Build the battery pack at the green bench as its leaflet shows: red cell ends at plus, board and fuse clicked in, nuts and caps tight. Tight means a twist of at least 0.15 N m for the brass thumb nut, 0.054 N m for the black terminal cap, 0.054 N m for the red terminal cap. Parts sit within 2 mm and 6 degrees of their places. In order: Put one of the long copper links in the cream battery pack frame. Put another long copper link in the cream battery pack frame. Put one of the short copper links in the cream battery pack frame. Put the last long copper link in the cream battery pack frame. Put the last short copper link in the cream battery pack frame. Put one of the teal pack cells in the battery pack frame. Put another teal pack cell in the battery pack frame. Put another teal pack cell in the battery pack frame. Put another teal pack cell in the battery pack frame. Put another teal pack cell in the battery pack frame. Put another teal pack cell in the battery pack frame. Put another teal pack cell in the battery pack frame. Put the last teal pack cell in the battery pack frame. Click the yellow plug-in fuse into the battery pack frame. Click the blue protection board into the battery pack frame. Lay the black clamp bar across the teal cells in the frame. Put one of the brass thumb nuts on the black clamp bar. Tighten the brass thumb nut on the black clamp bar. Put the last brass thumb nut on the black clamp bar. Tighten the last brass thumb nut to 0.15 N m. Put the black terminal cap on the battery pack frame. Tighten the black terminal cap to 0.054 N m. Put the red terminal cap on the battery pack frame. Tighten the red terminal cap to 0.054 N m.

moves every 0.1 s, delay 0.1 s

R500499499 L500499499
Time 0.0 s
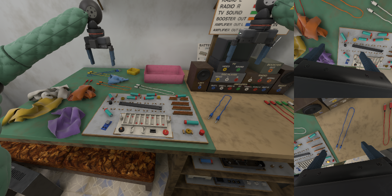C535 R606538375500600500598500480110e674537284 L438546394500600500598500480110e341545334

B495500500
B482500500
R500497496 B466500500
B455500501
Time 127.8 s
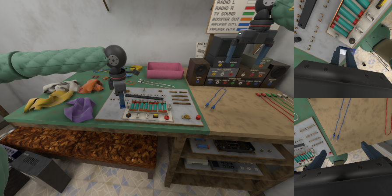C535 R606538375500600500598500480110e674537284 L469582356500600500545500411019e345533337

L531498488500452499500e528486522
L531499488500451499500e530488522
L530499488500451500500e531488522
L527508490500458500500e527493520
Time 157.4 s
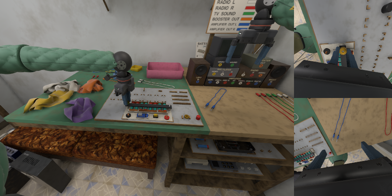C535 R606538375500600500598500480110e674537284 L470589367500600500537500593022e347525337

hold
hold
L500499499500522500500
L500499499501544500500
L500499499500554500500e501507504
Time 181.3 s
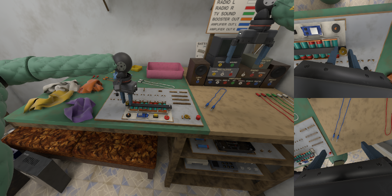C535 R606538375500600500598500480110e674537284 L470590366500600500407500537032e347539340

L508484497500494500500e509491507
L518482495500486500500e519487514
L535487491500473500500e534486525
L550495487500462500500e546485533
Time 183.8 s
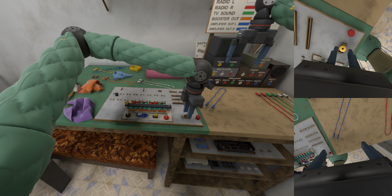C535 R605538375500600500598500480110e673537284 L546593348500600500510500400032e424515370

L498499499
hold
L498499500
hold
hold
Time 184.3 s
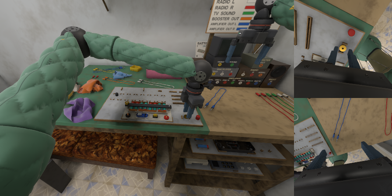C535 R605538375500600500598500480110e673537284 L546593348500600500510500400032e424515370

L499500499500508500500
L499503500500515500500e502509503
L499508500500513500500
L499511500500507500500
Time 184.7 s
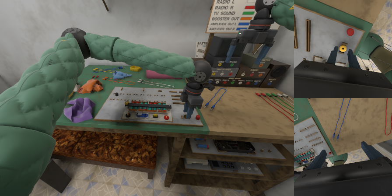C535 R605538375500600500598500480110e673537284 L546594348500600500496500400032e424517371

L499507499
L499502499
hold
hold
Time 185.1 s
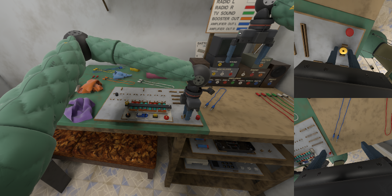C535 R605538375500600500598500480110e673537284 L546597348500600500493500400032e424519371

L499498499500500500468
hold
hold
L499499500
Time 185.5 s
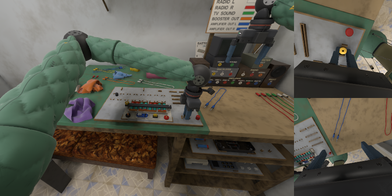C535 R605538375500600500598500480110e673537284 L546597348500600500493500400022e424518371

hold
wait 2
L499490499
L499479499500499499500
L498464500500494499500e496485495
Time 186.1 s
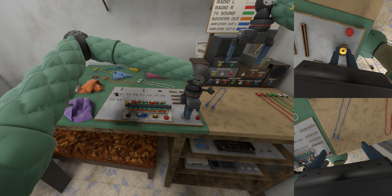C535 R605538375500600500598500480110e673537284 L546595348500600500493500400022e424517371

L495457501500486500500e495477492
L491467504500471500500e492477491
L488486506500458500500
L487496509500452500500
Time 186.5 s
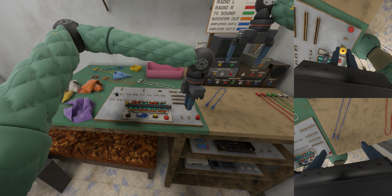C535 R605538375500600500598500480110e673537284 L544582349500600500516500401022e421508367

L486498510500449500500e491488494
L486498509500449500500e491486493
L486498507500449500500e492486492
L486499507500449500500e492488493
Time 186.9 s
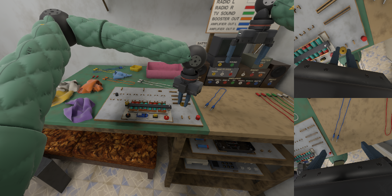C535 R605538375500600500598500480110e673537284 L538581354500600500583500444022e415500363

L487498508500450499500e492488493
L486498509500450500500e493487492
L486499509500450500500e495487492
L487499508500449500500e495487492
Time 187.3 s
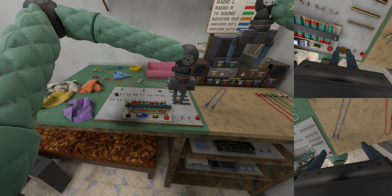C535 R605538375500600500598500480110e673537284 L534581357500600500600500505022e411494359

L487498508501449500500e496486492
L487498508501452500500e497486491
L488499507500458500500e498489493
L492506504500472500500e501496498
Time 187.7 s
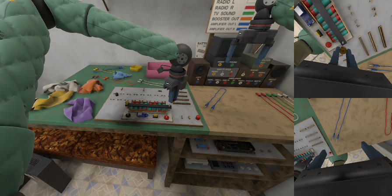C535 R606538375500600500598500480110e673537284 L528581361500600500565500576022e408485353

L496511502500487500500
L498509500500495500500
L499503500
L499500499
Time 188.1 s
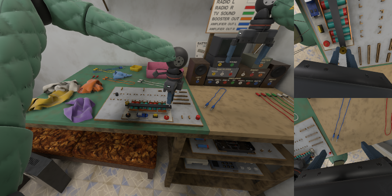C535 R606538375500600500598500480110e673537284 L527584362500600500549500587022e408485354

hold
hold
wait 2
L499500499
L499501499
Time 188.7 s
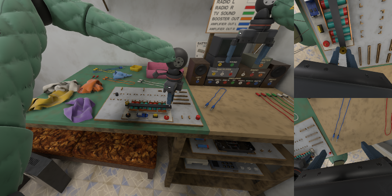C535 R606538375500600500598500480110e673537284 L527585362500600500549500587022e408485354

L499503499
L499504499
L499506499
L499508499
